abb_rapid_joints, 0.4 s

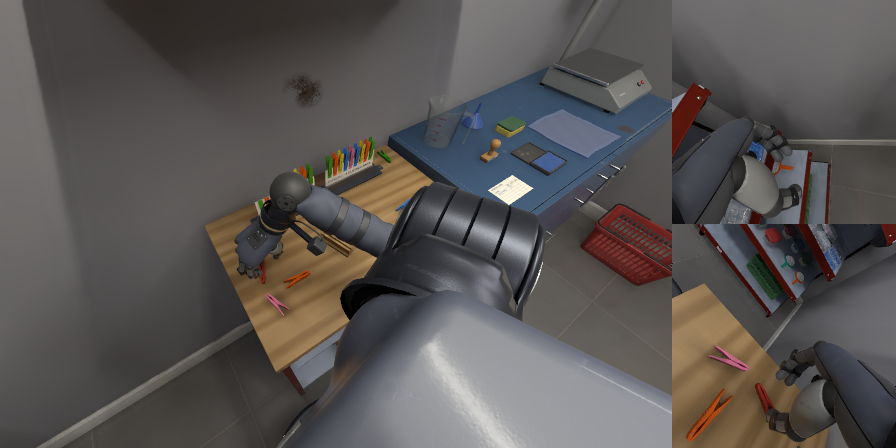R joints -4 32 2 127 52 -90 -53, 399 -258 105, 18 -21 -96, 34 93 -14, 37, tips 15 20 124, 24 73 125, 7 73 125, -10 40 66, -21 39 60. L joints 53 67 -55 111 49 -71 53, 551 350 211, 0 0 -100, -98 -19 0, 36, tips 15 -21 124, 24 -72 125, 6 -73 125, -10 -40 66, -21 -39 60. Torso joints 809. Base. Head -58 52. Camera 90 -64 664, 33 -53 -79, -85 -53 0
T_ROB_R: MoveAbsJ [-3.6,32.0,1.9,126.6,51.6,-89.7,-52.7], vmax, fine, tool0;
T_ROB_R: g_MoveTo 37.2;
T_ROB_R: Set_thumb [14.8,20.5,124.2];
T_ROB_R: Set_index [23.7,72.6,125.2];
T_ROB_R: Set_middle [6.8,72.7,125.3];
T_ROB_R: Set_ring [-9.7,40.5,66.4];
T_ROB_R: Set_little [-21.0,39.3,59.6];
T_ROB_L: MoveAbsJ [53.1,67.2,-55.0,110.7,48.5,-71.3,53.4], vmax, fine, tool0;
T_ROB_L: g_MoveTo 36.4;
T_ROB_L: Set_thumb [15.2,-21.1,123.9];
T_ROB_L: Set_index [23.7,-72.4,125.1];
T_ROB_L: Set_middle [6.4,-72.6,125.1];
T_ROB_L: Set_ring [-9.9,-40.4,66.1];
T_ROB_L: Set_little [-21.1,-39.5,59.7];
Set_torso [809.4];
Set_base [0.0,0.0,0.0];
Set_head [-58.2,51.8];

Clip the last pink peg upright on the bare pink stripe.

T_ROB_R: MoveAbsJ [-10.0,29.2,0.5,119.9,62.6,-87.5,-65.0], vmax, fine, tool0;
T_ROB_R: g_MoveTo 36.5;
T_ROB_R: Set_thumb [14.9,20.1,124.2];
T_ROB_R: Set_ring [-9.7,40.5,66.0];
T_ROB_R: Set_little [-20.8,39.4,59.6];
T_ROB_L: g_MoveTo 36.2;
T_ROB_L: Set_thumb [15.3,-20.6,123.9];
T_ROB_L: Set_index [23.7,-72.3,125.0];
T_ROB_L: Set_middle [6.3,-72.7,125.1];
T_ROB_L: Set_ring [-10.0,-40.5,65.7];
T_ROB_L: Set_little [-20.7,-39.5,59.7];
